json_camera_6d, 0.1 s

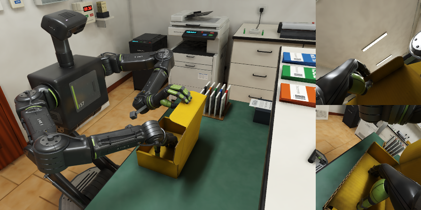R 22 199 912, 6 85 53, 41 -51 76, 91, tips 15 -6 125, 21 99 125, 4 100 125, -13 100 122, -28 99 105. L 101 -6 807, 85 37 -36, -10 80 59, 3, tips 16 -40 122, 21 -59 125, 4 -59 124, -12 -59 122, -27 -59 109. Base. Camera 1460, -5 -85 -52
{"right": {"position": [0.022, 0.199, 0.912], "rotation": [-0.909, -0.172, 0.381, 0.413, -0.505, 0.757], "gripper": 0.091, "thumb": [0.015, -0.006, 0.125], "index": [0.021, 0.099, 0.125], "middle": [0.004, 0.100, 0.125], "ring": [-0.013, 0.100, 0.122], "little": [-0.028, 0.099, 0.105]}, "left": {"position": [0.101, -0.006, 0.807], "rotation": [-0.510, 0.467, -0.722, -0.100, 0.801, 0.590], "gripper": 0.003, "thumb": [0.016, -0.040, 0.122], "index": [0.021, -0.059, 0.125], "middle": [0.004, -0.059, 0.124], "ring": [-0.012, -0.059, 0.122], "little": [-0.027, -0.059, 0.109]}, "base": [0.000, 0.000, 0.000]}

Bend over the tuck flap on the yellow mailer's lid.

{"right": {"position": [0.019, 0.208, 0.915], "rotation": [-0.910, -0.180, 0.373, 0.412, -0.486, 0.771], "gripper": 0.076, "thumb": [0.016, -0.003, 0.125], "index": [0.021, 0.100, 0.125], "middle": [0.005, 0.092, 0.127], "ring": [-0.013, 0.100, 0.122], "little": [-0.028, 0.100, 0.105]}, "left": {"position": [0.091, -0.020, 0.805], "rotation": [-0.510, 0.469, -0.721, -0.201, 0.750, 0.630], "gripper": 0.026, "thumb": [0.016, -0.027, 0.124], "index": [0.021, -0.070, 0.125], "middle": [0.004, -0.071, 0.124], "ring": [-0.012, -0.068, 0.122], "little": [-0.028, -0.068, 0.109]}, "base": [0.000, 0.000, 0.000]}
